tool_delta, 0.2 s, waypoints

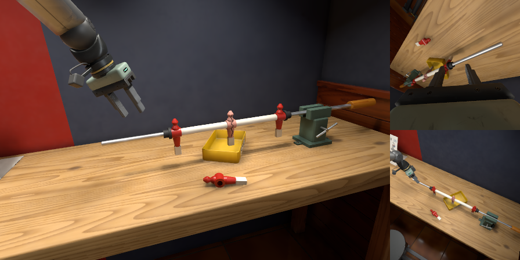R -186 154 608, 34 91 24, -91 26 32, 50. Base. Camera 383, -2 35 94, 100 7 0

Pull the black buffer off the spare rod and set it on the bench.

R492503515506495459500
